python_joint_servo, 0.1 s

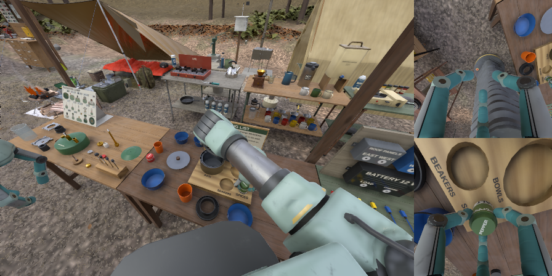R joints 89 -19 137 105 93 53 157, 415 -308 76, 1 0 -100, 10 -100 0, 43, tips 0 -29 146, 26 15 146, -26 15 146. L joints 120 67 -93 123 -114 131 -19, 353 332 463, 0 0 -100, 86 -50 0, 40, tips 0 28 147, 24 -14 147, -24 -14 147. Torso joints 496. Base. Head -15 42. Camera 105 -18 758, 72 -19 -67, -26 -97 0
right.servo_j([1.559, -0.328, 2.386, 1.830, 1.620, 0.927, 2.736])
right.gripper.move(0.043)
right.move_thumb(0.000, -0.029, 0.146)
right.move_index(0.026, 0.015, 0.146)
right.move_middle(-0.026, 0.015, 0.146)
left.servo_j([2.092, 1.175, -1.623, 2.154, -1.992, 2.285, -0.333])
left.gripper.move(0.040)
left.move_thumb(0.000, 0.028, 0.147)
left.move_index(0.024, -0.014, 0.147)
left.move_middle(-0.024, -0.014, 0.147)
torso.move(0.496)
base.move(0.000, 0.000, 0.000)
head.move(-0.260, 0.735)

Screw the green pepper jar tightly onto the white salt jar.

right.servo_j([1.560, -0.329, 2.387, 1.832, 1.619, 0.930, 2.737])
right.move_thumb(0.000, -0.030, 0.146)
right.move_index(0.028, 0.015, 0.146)
left.servo_j([2.094, 1.175, -1.623, 2.154, -1.992, 2.286, -0.334])
left.move_thumb(0.000, 0.027, 0.147)
